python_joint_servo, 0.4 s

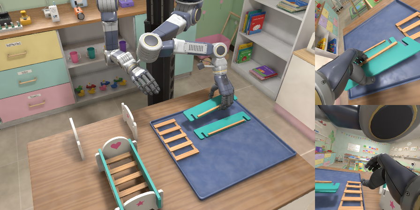R joints -26 10 -18 101 22 -23 7, 432 192 971, 29 77 -56, 65 27 71, 38, tips 15 20 124, 21 74 125, 4 73 126, -12 74 121, -27 76 109. L joints -11 79 113 126 -38 -75 -72, 284 427 857, 0 -18 -98, -60 -78 15, 56, tips 16 -11 125, 21 -81 126, 4 -81 125, -13 -81 121, -26 -80 109. Torso joints 556. Base. Camera 1225 517 1609, -71 -29 -64, -37 93 -1
right.servo_j([-0.454, 0.172, -0.308, 1.764, 0.377, -0.394, 0.129])
right.gripper.move(0.038)
right.move_thumb(0.015, 0.020, 0.124)
right.move_index(0.021, 0.074, 0.125)
right.move_middle(0.004, 0.073, 0.126)
right.move_ring(-0.012, 0.074, 0.121)
right.move_little(-0.027, 0.076, 0.109)
left.servo_j([-0.185, 1.371, 1.965, 2.206, -0.655, -1.310, -1.259])
left.gripper.move(0.056)
left.move_thumb(0.016, -0.011, 0.125)
left.move_index(0.021, -0.081, 0.126)
left.move_middle(0.004, -0.081, 0.125)
left.move_ring(-0.013, -0.081, 0.121)
left.move_little(-0.026, -0.080, 0.109)
torso.move(0.556)
base.move(0.000, 0.000, 0.000)

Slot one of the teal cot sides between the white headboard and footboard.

right.servo_j([-0.281, 0.341, -0.525, 1.606, 0.938, -0.425, -0.481])
right.gripper.move(0.039)
right.move_thumb(0.015, 0.019, 0.124)
left.servo_j([-0.235, 1.591, 1.812, 2.079, -1.109, -1.316, -0.870])
left.gripper.move(0.041)
left.move_thumb(0.014, -0.023, 0.124)
left.move_index(0.021, -0.075, 0.125)
left.move_middle(0.004, -0.079, 0.125)
left.move_ring(-0.013, -0.079, 0.121)
left.move_little(-0.027, -0.079, 0.109)
torso.move(0.558)
